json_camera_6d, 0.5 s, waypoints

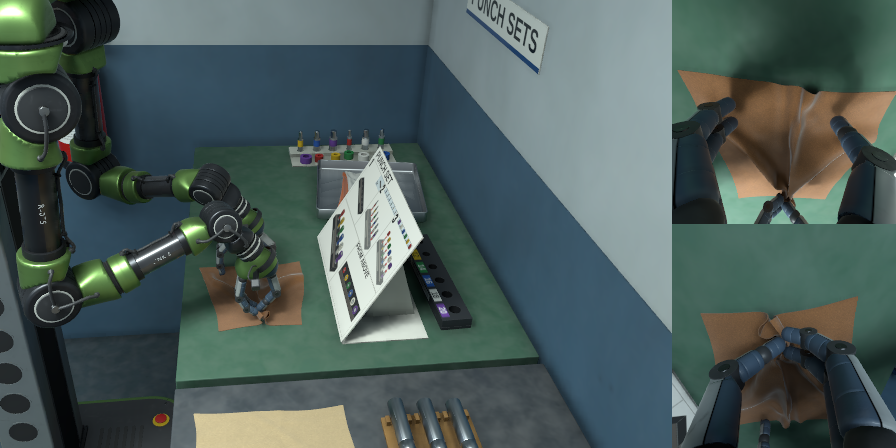R -174 182 1500, -5 85 52, -98 5 -17, 0, tips 0 -7 143, 12 6 144, -12 6 144. L -215 98 1639, -2 85 53, 99 -7 15, 105, tips 0 62 146, 12 -60 147, -12 -60 146. Base. Camera 1798, 4 -85 -52
{"right": {"position": [-0.174, 0.182, 1.500], "rotation": [0.167, 0.519, -0.838, -0.985, 0.047, -0.167], "gripper": 0.000, "thumb": [0.000, -0.007, 0.143], "index": [0.012, 0.006, 0.144], "middle": [-0.012, 0.006, 0.144]}, "left": {"position": [-0.215, 0.098, 1.639], "rotation": [-0.169, -0.522, 0.836, 0.985, -0.072, 0.154], "gripper": 0.105, "thumb": [0.000, 0.062, 0.146], "index": [0.012, -0.060, 0.147], "middle": [-0.012, -0.060, 0.146]}, "base": [0.000, 0.000, 0.000]}

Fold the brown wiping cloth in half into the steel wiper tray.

{"right": {"position": [-0.174, 0.183, 1.500], "rotation": [0.167, 0.519, -0.838, -0.985, 0.047, -0.167], "gripper": 0.000, "thumb": [0.000, 0.009, 0.134], "index": [0.012, -0.007, 0.138], "middle": [-0.012, -0.006, 0.139]}, "left": {"position": [-0.212, 0.097, 1.639], "rotation": [-0.171, -0.522, 0.835, 0.985, -0.065, 0.161], "gripper": 0.062, "thumb": [0.000, 0.041, 0.146], "index": [0.012, -0.037, 0.147], "middle": [-0.012, -0.036, 0.146]}, "base": [0.000, 0.000, 0.000]}
